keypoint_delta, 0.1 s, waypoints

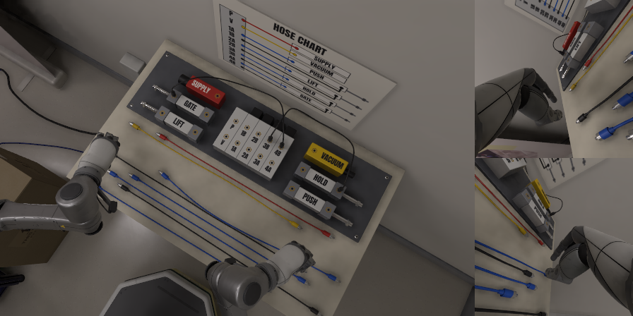R 165 997 -49, 46 86 -23, 67 -16 73, 10, tips 15 32 134, 17 69 136, 7 47 80, -11 43 71. L -370 996 271, -32 84 43, -49 24 -84, 10, tips 16 -32 134, 16 -69 135, 7 -47 80, -11 -43 71. Base. Camera 1087, 0 97 23, 100 0 0

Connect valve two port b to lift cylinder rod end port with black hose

R490528495522485488520486502t500499500i500500500m500499499r500500500 L514528499468483498465491491t500501500i500500500m500500500r500500500 B500500500
